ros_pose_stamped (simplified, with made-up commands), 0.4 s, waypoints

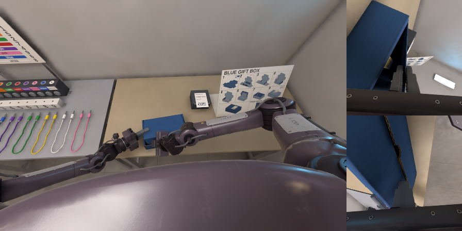R 347 59 101, 34 43 -84, -94 11 -33, 0. L 417 96 111, 50 -84 -21, 37 -2 93, 6. Base. Camera 121 -7 773, 49 -6 -87, -13 -99 0
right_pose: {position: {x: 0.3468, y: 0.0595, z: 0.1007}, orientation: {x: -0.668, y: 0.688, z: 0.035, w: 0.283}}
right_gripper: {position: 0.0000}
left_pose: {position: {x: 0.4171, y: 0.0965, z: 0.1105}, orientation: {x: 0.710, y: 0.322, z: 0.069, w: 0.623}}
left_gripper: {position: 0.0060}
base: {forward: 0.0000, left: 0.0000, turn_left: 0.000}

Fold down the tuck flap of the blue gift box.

right_pose: {position: {x: 0.3528, y: 0.0358, z: 0.1455}, orientation: {x: -0.677, y: 0.687, z: 0.029, w: 0.262}}
left_pose: {position: {x: 0.4119, y: 0.0966, z: 0.1033}, orientation: {x: 0.712, y: 0.314, z: 0.075, w: 0.623}}
left_gripper: {position: 0.0000}
base: {forward: 0.0000, left: 0.0001, turn_left: 0.000}
